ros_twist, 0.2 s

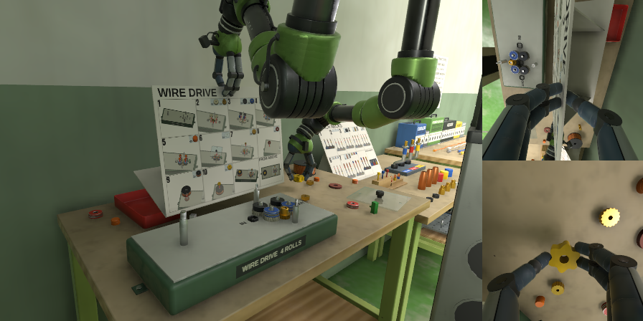R 405 -332 53, 0 0 -100, -58 -82 -1, 32, tips 0 -24 145, 12 25 146, -12 25 147. L 471 -10 349, 0 0 -100, 98 -21 0, 0, tips 0 8 145, 12 -8 146, -12 -7 146. Base. Camera -65 609 360, 59 -77 -24, -79 -62 3

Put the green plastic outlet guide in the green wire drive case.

right_twist: {linear: {x: -0.215, y: -0.017, z: -0.011}, angular: {x: 0.00, y: 0.01, z: 0.08}}
right_gripper: {position: 0.017}
right_thumb: {thumb_x: 0.000, thumb_y: 0.000, thumb_z: 0.000}
right_index: {index_x: 0.000, index_y: 0.000, index_z: 0.000}
right_middle: {middle_x: 0.000, middle_y: 0.000, middle_z: 0.000}
left_twist: {linear: {x: 0.000, y: 0.000, z: 0.000}, angular: {x: 0.00, y: 0.00, z: 0.00}}
left_gripper: {position: 0.000}
left_thumb: {thumb_x: 0.000, thumb_y: 0.000, thumb_z: 0.000}
left_index: {index_x: 0.000, index_y: 0.000, index_z: 0.000}
left_middle: {middle_x: 0.000, middle_y: 0.000, middle_z: 0.000}
cmd_vel: {linear: {x: 0.000, y: 0.000}, angular: {z: 0.00}}
